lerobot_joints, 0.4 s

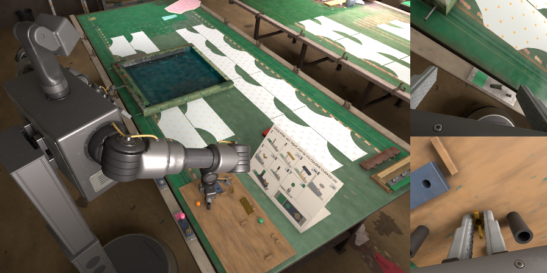R joints 65 24 -125 84 -43 -18 2, 427 -228 781, 0 1 -100, -55 -84 -1, 16. L joints 54 77 -101 114 -13 -25 -73, 429 427 939, 50 -18 -85, 0 -98 20, 110. Torso joints 915. Base. Camera -140 -758 1960, 51 50 -70, 69 -72 -1
{"right_j1.pos": 65.2, "right_j2.pos": 23.8, "right_j3.pos": -124.8, "right_j4.pos": 83.5, "right_j5.pos": -42.7, "right_j6.pos": -17.7, "right_j7.pos": 2.3, "right_grip.pos": 14, "left_j1.pos": 53.8, "left_j2.pos": 76.6, "left_j3.pos": -100.9, "left_j4.pos": 113.6, "left_j5.pos": -13.2, "left_j6.pos": -25.2, "left_j7.pos": -73.4, "left_grip.pos": 100, "t1.pos": 914.7, "forward.pos": 0.0, "left.pos": 0.0, "turn_left.pos": 0.0}

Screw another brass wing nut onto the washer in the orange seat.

{"right_j1.pos": 68.2, "right_j2.pos": 25.3, "right_j3.pos": -124.3, "right_j4.pos": 88.7, "right_j5.pos": -45.4, "right_j6.pos": -18.6, "right_j7.pos": 3.0, "right_grip.pos": 0, "left_j1.pos": 53.8, "left_j2.pos": 76.6, "left_j3.pos": -100.9, "left_j4.pos": 113.6, "left_j5.pos": -13.2, "left_j6.pos": -25.3, "left_j7.pos": -73.4, "left_grip.pos": 100, "t1.pos": 914.8, "forward.pos": -0.1, "left.pos": 0.0, "turn_left.pos": 0.0}
